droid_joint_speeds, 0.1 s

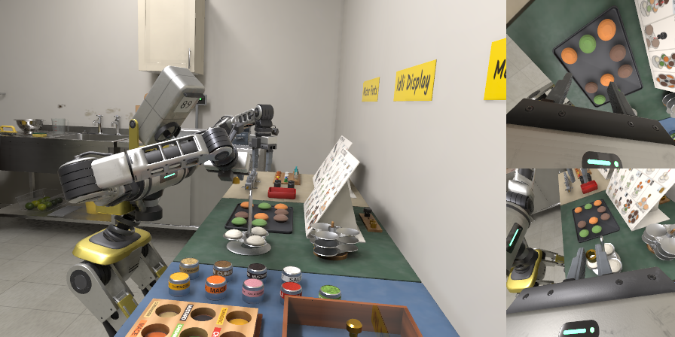R joints 125 64 -104 102 -22 69 -58, 393 -142 236, -5 86 -50, 100 6 -1, 19. L joints 149 61 -120 108 -58 105 100, 351 297 190, 0 0 -100, 83 -56 0, 66. Torso joints 271. Base. Camera 720 -1134 441, -27 95 -17, 96 28 4

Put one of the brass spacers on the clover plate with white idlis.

[0.06, -0.01, -0.08, 0.02, 0.03, -0.03, -0.02, 1.00, 0.00, -0.01, 0.00, -0.01, 0.01, 0.01, 0.00, 0.40, -0.005, 0.000, 0.000, 0.00]
